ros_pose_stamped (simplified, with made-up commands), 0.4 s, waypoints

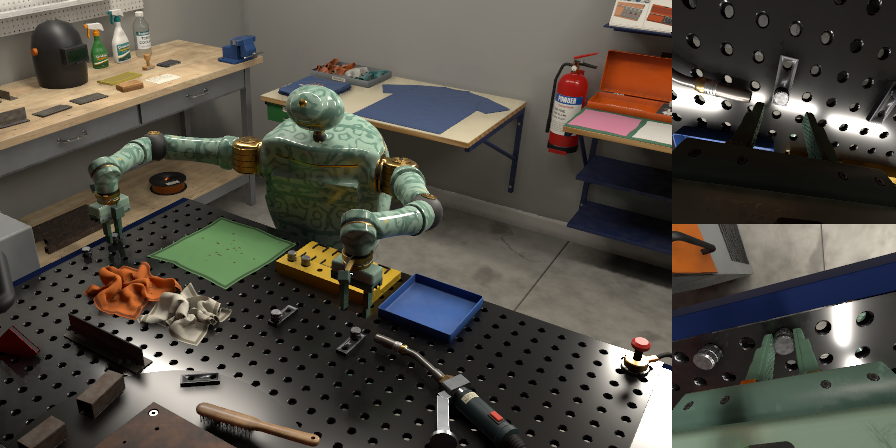R 453 -537 17, 0 -1 -100, -96 26 0, 25. L 673 280 97, 0 -1 -100, -27 -96 1, 50. Base. Camera 1964 664 1026, -84 -28 -47, -32 95 1
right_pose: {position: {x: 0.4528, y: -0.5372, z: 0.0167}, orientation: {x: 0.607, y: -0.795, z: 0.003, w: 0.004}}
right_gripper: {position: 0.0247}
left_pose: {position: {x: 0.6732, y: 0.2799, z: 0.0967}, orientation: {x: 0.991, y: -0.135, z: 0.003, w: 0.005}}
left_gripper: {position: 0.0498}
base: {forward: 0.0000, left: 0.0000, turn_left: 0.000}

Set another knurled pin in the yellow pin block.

right_pose: {position: {x: 0.4527, y: -0.5373, z: 0.0260}, orientation: {x: 0.607, y: -0.795, z: 0.003, w: 0.003}}
right_gripper: {position: 0.0117}
left_pose: {position: {x: 0.6731, y: 0.2800, z: 0.0967}, orientation: {x: 0.991, y: -0.135, z: 0.003, w: 0.005}}
base: {forward: 0.0000, left: 0.0002, turn_left: 0.000}
